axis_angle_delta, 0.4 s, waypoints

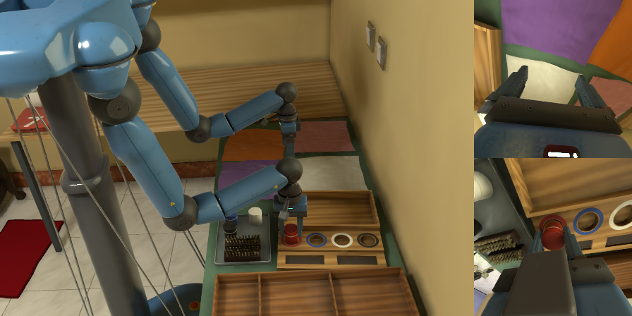R 465 -83 841, 0 0 -100, 99 -14 0, 42. L 507 287 900, 0 0 -100, 0 100 0, 94. Base. Camera 345 -1132 1798, -1 84 -54, 100 -4 -9

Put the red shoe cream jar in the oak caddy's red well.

right position: 0.0 0.0 -1.2; gripper: 3.7
left position: 0.0 0.0 0.0
